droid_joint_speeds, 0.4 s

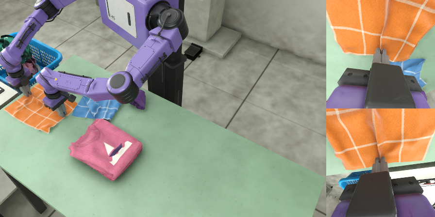R joints 52 40 116 82 -85 -104 -36, 546 -230 813, 0 0 -100, 97 26 0, 4. L joints 68 13 88 79 -81 -95 21, 486 -10 813, 0 0 -100, -97 -26 0, 5. Torso joints 783. Base. Camera 720 919 1835, -43 -48 -76, -74 67 0

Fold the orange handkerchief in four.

[0.01, 0.03, 0.00, 0.04, 0.03, -0.02, 0.02, 1.00, 0.02, 0.01, 0.00, 0.02, 0.04, -0.03, 0.01, 1.00, 0.000, 0.000, 0.000, 0.000]
